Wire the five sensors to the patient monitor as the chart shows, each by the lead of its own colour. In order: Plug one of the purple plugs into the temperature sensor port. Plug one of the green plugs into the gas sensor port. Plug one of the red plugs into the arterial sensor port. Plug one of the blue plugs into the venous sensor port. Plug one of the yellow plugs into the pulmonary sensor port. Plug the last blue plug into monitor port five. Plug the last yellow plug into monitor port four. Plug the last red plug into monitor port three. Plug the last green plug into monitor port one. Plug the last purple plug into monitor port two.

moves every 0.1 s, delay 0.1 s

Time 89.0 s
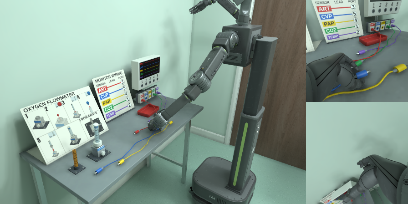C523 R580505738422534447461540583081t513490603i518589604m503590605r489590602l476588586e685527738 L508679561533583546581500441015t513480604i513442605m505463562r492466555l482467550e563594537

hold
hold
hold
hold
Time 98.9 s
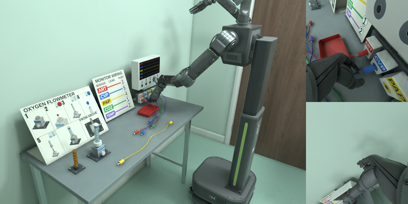C523 R581505738422534447461540583081t513490603i518589604m503590605r489590602l476588586e685527738 L498672659482579558552458574014t512479604i513442606m505463560r491466553l482468549e552604587

Li500501500
hold
hold
Lt500495500i500505500
Li500505500
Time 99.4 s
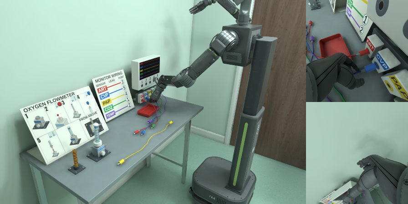C523 R581505738422534447461540583081t513490603i518589604m503590605r489590602l476588586e685527738 L499672658483580558553457574013t512479604i513443605m505463562r491466555l482468550e552604586

Li500506500
Lt500496500i500506500
Lt500496500i500506500
Lt500496500i501506500
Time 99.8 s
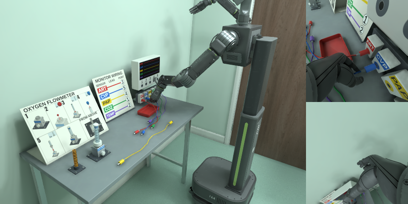C523 R581505738422534447461540583081t513490603i518589604m503590605r489590602l476588586e685527738 L499672658483580558553457574004t512473604i513451606m505463562r491466555l482468550e552604586

Lt500496500i501506499
Lt500496500i501507499
Lt500496500i501506499
Lt500495500
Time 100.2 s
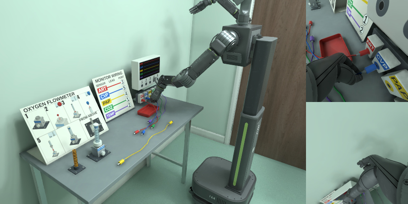C523 R581505738422534447461540583081t513490603i518589604m503590605r489590602l476588586e685527738 L499672658483580558553457574000t512468605i514457605m505463562r491466555l482468550e552604586

L500499499t500495500i501505499
Lt500494500
L499499499t500493499i500501500
L499500500t501492498i501505499
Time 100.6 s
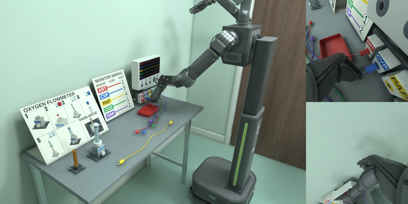C523 R581505738422534447461540583081t513490603i518589604m503590605r489590602l476588586e685527738 L499672658483580558553457574000t512466606i514457605m505463562r491466555l482468550e552604586

L498500500t502485494i502514494m500500498r500500499l501499499
L498500501t503477489i504522489m500500497r500500498l501499498
L497499501t503476488i503523487
L496499502i503523488m500500497r500500498l501500498
